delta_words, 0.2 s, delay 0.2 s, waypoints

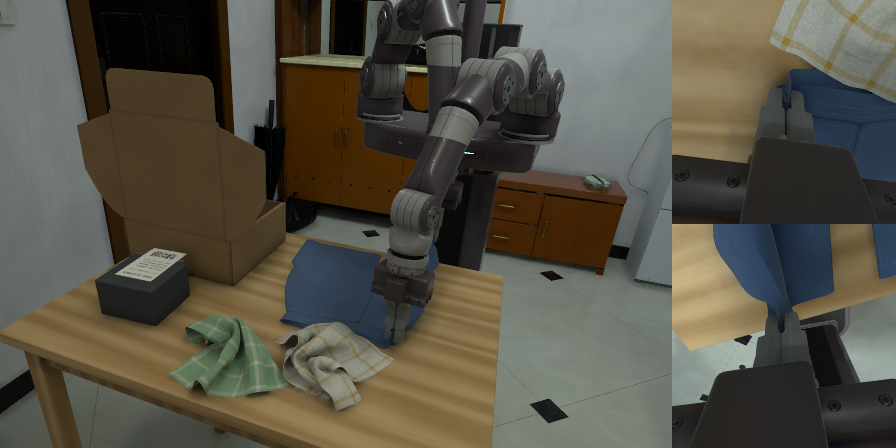R 227 414 903, 0 100 1, -88 -1 47, 4. L 122 493 649, -7 99 -12, -88 0 48, 6. Base. Camera 510, 2 41 91, 100 -4 0

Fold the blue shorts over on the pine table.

R left 13 up 16 away 8 tipaway 0 close 4 L left 14 up 22 away 9 tipaway 0 close 2 B500501500
